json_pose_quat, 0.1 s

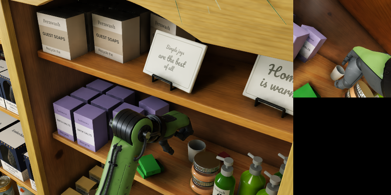R 722 -300 88, 38 -14 -91, 90 -18 40, 35, tips 15 12 124, 15 81 125, 6 43 74, -10 40 66. Camera 97 -580 617, 74 45 -50, 52 -85 0
{"arm": {"position": [0.722, -0.300, 0.088], "rotation": [0.179, 0.762, 0.613, 0.105], "gripper": 0.035, "thumb": [0.015, 0.012, 0.124], "index": [0.015, 0.081, 0.125], "middle": [0.006, 0.043, 0.074], "ring": [-0.010, 0.040, 0.066]}}

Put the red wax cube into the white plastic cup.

{"arm": {"position": [0.741, -0.318, 0.092], "rotation": [0.235, 0.727, 0.640, 0.074], "ring": [-0.010, 0.040, 0.065]}}
